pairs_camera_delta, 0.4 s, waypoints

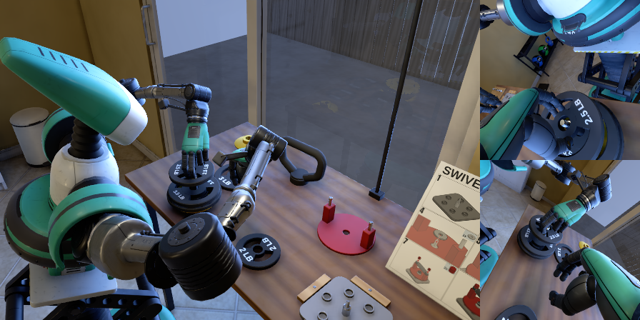R 3 64 1004, -1 79 61, -38 -56 73, 24, tips 15 27 124, 23 66 125, 6 67 125, -10 40 66, -21 39 59. L -141 26 1163, 3 82 57, 8 -57 82, 43, tips 15 -18 124, 25 -77 125, 6 -75 125, -10 -42 56, -22 -42 51. Base. Camera 803, -3 -83 -56

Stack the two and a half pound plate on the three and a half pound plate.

R: position x=+0 y=+0 z=-1 thumb thumb_x=+0 thumb_y=+0 thumb_z=+0 index index_x=+0 index_y=+0 index_z=+0 middle middle_x=+0 middle_y=+0 middle_z=+0 ring ring_x=+0 ring_y=+0 ring_z=-1 little little_x=+0 little_y=+0 little_z=+0 | L: position x=+0 y=+29 z=+19 grip=-14 thumb thumb_x=+4 thumb_y=-38 thumb_z=-13 index index_x=-3 index_y=+21 index_z=-5 middle middle_x=-1 middle_y=+19 middle_z=-6 ring ring_x=+0 ring_y=+0 ring_z=+0 little little_x=+0 little_y=+0 little_z=+0 | base forward=+0 left=+0 turn_left=+0.0
